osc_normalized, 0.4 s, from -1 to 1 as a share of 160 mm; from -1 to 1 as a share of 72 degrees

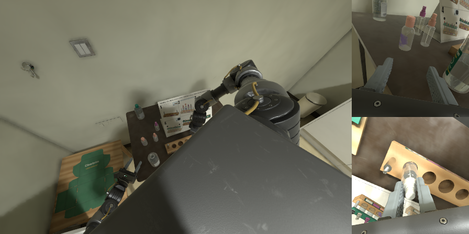R 290 -415 113, 0 0 -100, -31 95 0, 21. L 443 -5 50, 46 -86 -22, -88 -47 0, 58. Base. Head -44 54. Camera 102 -51 864, 42 -41 -81, -70 -72 0

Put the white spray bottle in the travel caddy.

[-0.004, 0.003, -0.042, 0.000, 0.000, 0.000, 0.78, 0.000, 0.000, 0.000, 0.000, 0.000, 0.000, -0.05, 0.000, 0.000, 0.000, 0.000, 0.000]
